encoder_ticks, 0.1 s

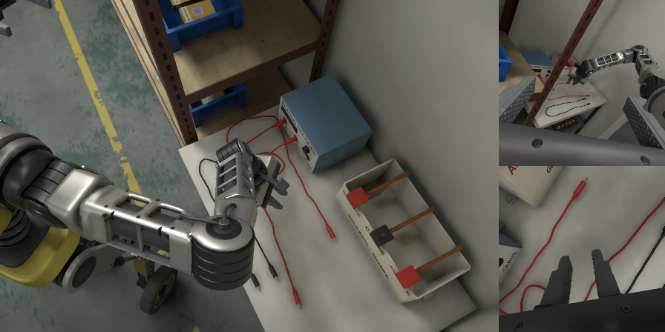R joints -9 104 -27 121 -127 67 131, 298 -520 102, 8 -50 -86, -99 -12 -3, 26. L joints 23 37 0 132 -67 67 -10, 330 85 395, 8 -99 -7, -94 -9 32, 110. Torso joints 409. Base. Camera 5 -599 1027, 34 18 -92, 45 -89 -1
1942,3233,1740,3422,598,2810,3534,26,2310,2466,2043,3553,1280,2814,1936,110,409,0,0,2048

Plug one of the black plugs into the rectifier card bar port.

1971,3271,1658,3447,611,2799,3657,26,2311,2467,2043,3553,1280,2814,1936,110,409,0,0,2048
